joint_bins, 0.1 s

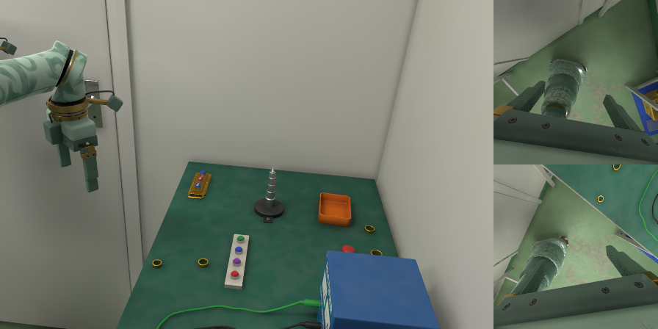R joints 29 79 -41 116 106 -99 64, 339 -410 216, 0 0 -100, 0 -100 0, 110. L joints 64 3 -82 109 114 -132 150, 279 -53 238, 0 0 -100, 0 -100 0, 110. Torso joints 495. Base. Camera 47 -1184 673, 61 63 -48, 74 -67 6

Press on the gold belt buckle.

128 128 128 128 128 128 128 255 128 128 128 128 128 128 128 255 128 130 119 131
